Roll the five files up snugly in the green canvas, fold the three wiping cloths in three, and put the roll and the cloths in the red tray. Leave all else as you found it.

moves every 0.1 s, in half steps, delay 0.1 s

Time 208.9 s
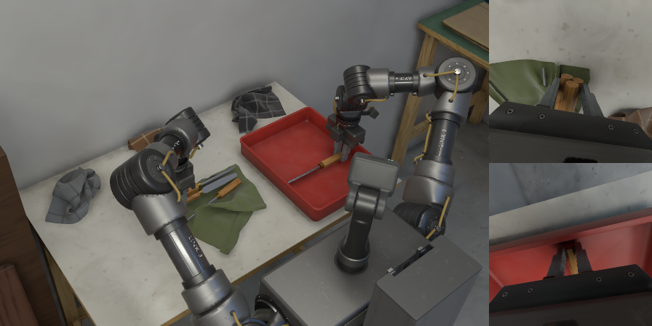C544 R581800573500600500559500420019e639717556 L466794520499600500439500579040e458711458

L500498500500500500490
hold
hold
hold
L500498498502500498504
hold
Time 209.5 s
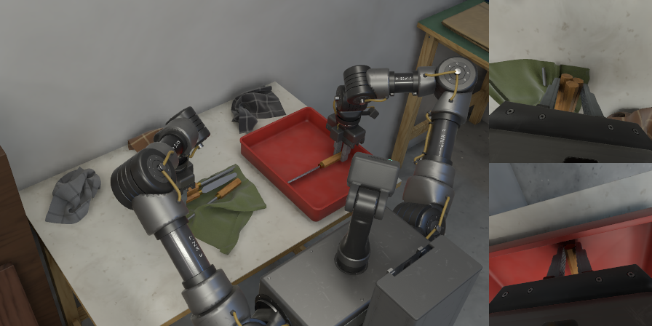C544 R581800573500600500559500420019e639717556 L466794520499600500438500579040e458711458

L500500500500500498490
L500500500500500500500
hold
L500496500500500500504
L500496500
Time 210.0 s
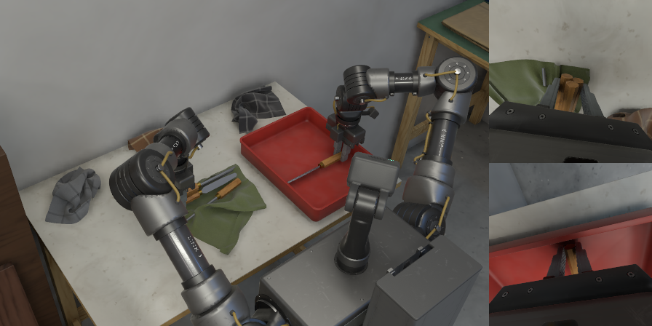C544 R581800573500600500559500420019e639717556 L466795520499600500438499579040e457711457

hold
L500500498500500500490
hold
L500498500
hold
L502498500502500498504
hold
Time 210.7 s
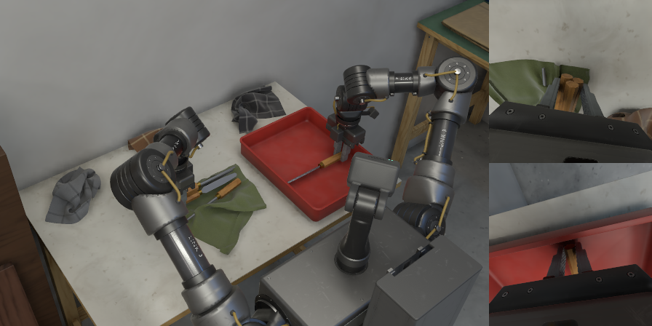C544 R581800573500600500559500420019e639717556 L465794520499600500438500579040e458711458

L500498500500500500490
L500498500500500500500
hold
hold
L500498498500500500504
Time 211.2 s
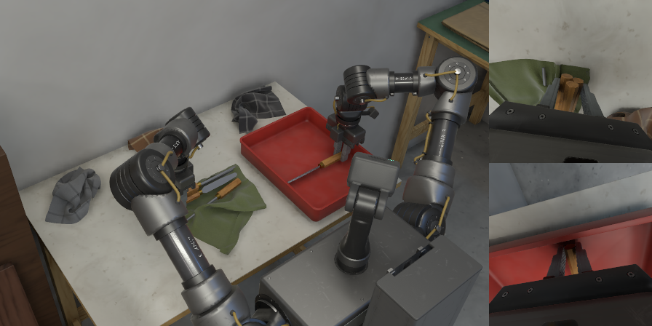C544 R581800573500600500559500420019e639717556 L466794520499600500438499579040e457711457

hold
L500498500500500498490
hold
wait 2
L500498500500500500504
hold
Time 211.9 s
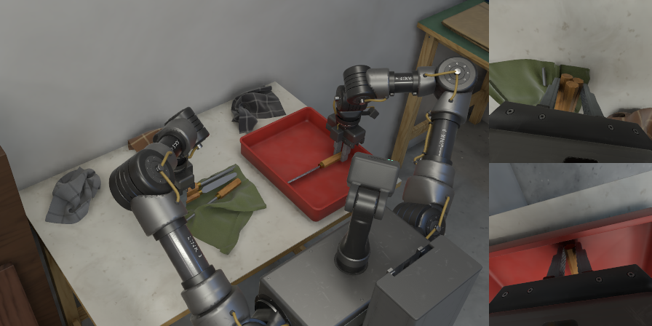C544 R581800573500600500559500420019e639717556 L466794520500600500438500579039e457711457

hold
L500498498502500500490
hold
hold
hold
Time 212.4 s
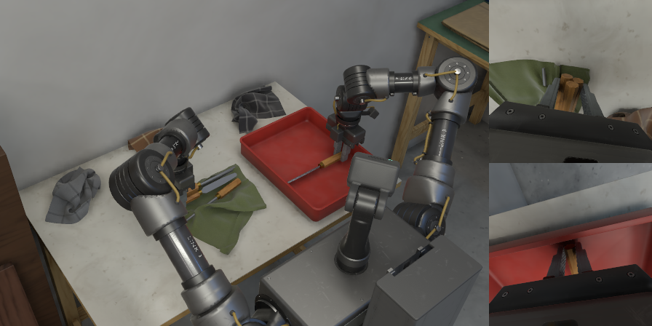C544 R581800573500600500559500420019e639717556 L465795519499600501438499579040e457711457

L500498500500500500504
hold
hold
L500498500500500498490
hold
hold
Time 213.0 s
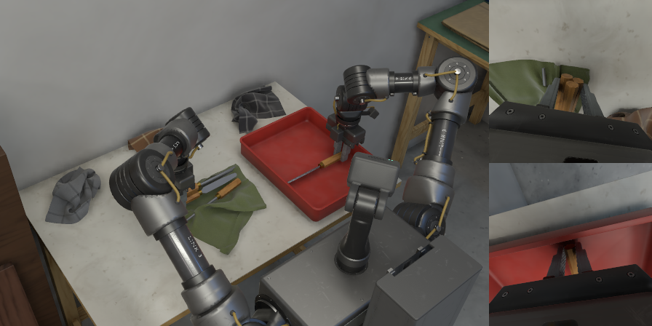C544 R581800573500600500559500420019e639717556 L465794519499600500438499579040e457711457

hold
L502498500500500500504
hold
L500498500500500500490
hold
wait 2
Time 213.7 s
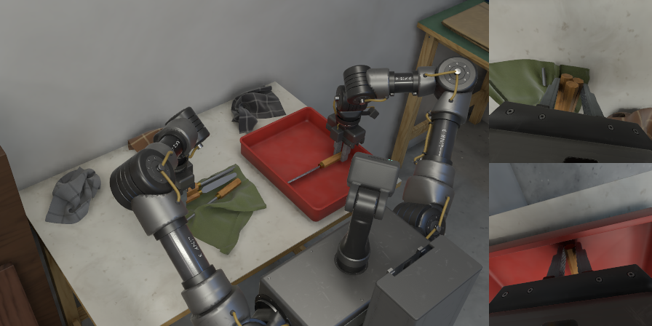C544 R581800573500600500559500420019e639717556 L465794520500600500438500579040e457711458

L502498498500500500504
hold
hold
L500498500502500498490
hold
hold
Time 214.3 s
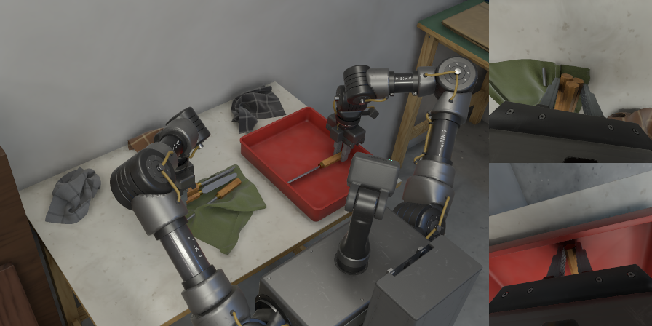C544 R581800573500600500559500420019e639717556 L466794520499600500438499579040e457711457

R500502498 L493492494
R500504498500500500515 L485486486500500500504
L475482474
R500504500500500500510 L469482466500500500490e483482465
L464486461e478484460
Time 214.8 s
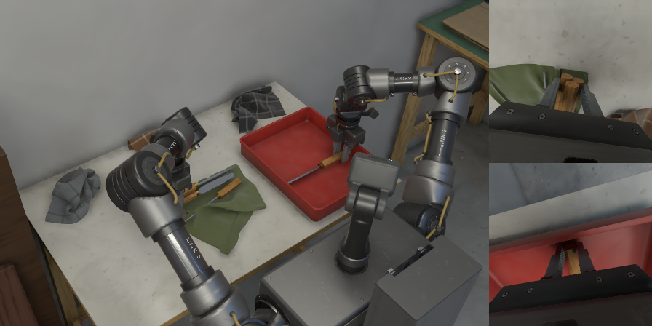C544 R581800573500600500560500420032e639717556 L463793517499600501438499579040e455710454

R500498500 L461492456e473490457
R500490498 L461496454
R498480498 L461496454500500498504
R498468498 L463496455
R498460498 L461496452500502500500
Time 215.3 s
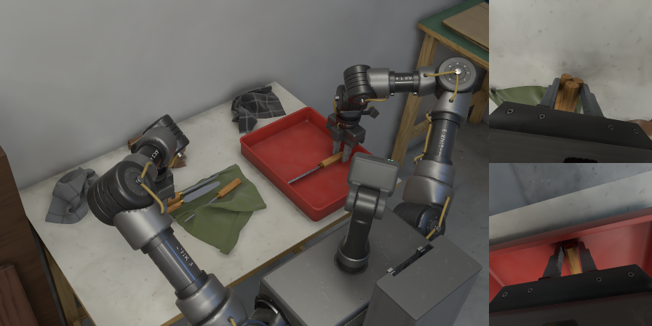C544 R581799573500600500559500420029e639716556 L453791506500600501438499579040e449708444

R495454497 L461496452500502500490
R489456493 L462496450
R480460489 L464498451
R471468485 L463498453500502500500e482494453
R463474481 L463498453500502500504e486494454
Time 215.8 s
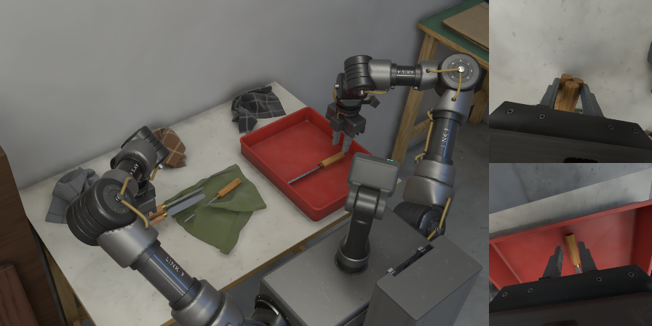C544 R579788572500600500559500420029e638711553 L444790494500600501439499579040e442708432

R459480481 L464498451
R458484478 L466498451
R458488478500498502500 L466498451500500500490
R457492480 L466502449
R455494480500498500500 L466502449
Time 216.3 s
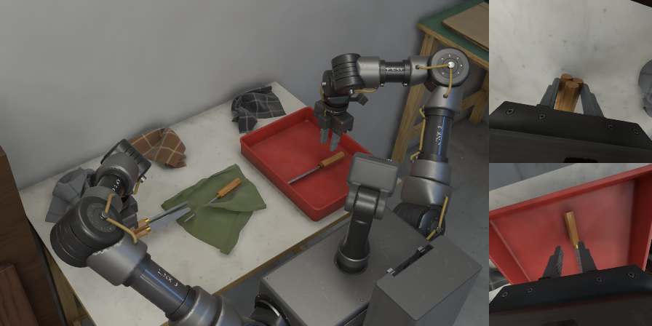C544 R569783566500600500560500420029e629706552 L434791482500600501440499580040e437708420

R455494480500496500500 L466504449
R455494480500494500500 L468508450
R455496480500494500500 L470510450500500498504e488508454
R455496480500494500500 L472514453
R455496480500492500500 L480524463
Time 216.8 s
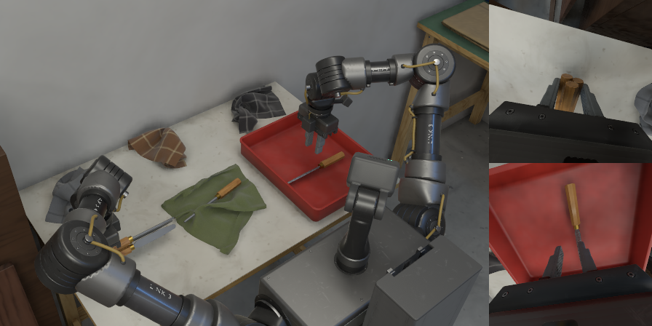C544 R557782561500600500563500422029e619704551 L426792469500600500440500580039e433710408

R455496480500492500500e461488491 L487534477500498500490
R455498480500492502500e459490491 L494532490
R457498482500492502500e461492491 L498526498500500500514
R457498482500492500500 L502512500500500500503
R457498482500492500500 L502504500500500500511
